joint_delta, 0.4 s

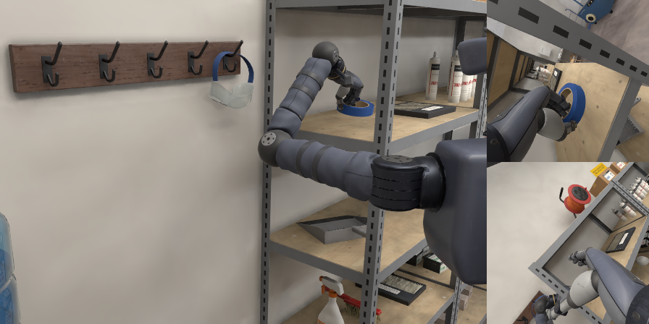R joints 103 49 -25 134 -112 77 -40, 336 -98 742, 30 95 9, 93 -31 17, 96, tips 15 -12 123, 21 106 124, 4 106 125, -13 107 122, -28 104 102. L joints 90 44 -43 92 87 -84 -31, 588 198 512, 50 3 -87, -33 93 -16, 10, tips 16 -32 124, 22 -57 126, 4 -57 126, -12 -63 121, -28 -53 110. Torso joints 876. Camera -882 602 730, 96 -6 -26, -6 -100 1

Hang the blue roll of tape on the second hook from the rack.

R500500500500500501500500 L484636546643435527523490t502475489i499515494m501509496r500502499l500500500
